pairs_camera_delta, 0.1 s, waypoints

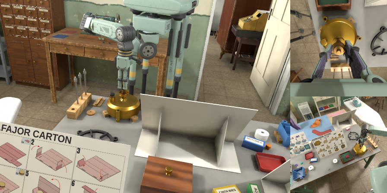R -103 -63 1206, -7 88 47, -24 44 -86, 36. Base. Camera 1485, 7 -88 -47

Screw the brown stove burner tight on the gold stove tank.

position x=-2 y=+0 z=+0 rotation rx=-1.6 ry=+25.9 rz=+13.9 grip=-10 | base forward=-1 left=+0 turn_left=+0.0
